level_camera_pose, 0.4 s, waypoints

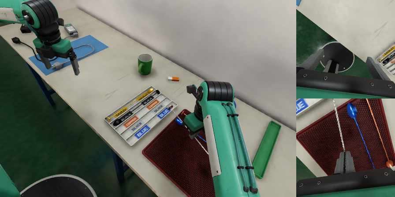R 198 517 294, 0 100 -1, 86 0 50, 2. L -305 432 516, -1 100 0, 97 1 -22, 110. Camera 614, 5 75 66, 100 -7 0
R549629324500600499586500550002 L424608379499600500597501478110

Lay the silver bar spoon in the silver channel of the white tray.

R535627336500600500600500503000
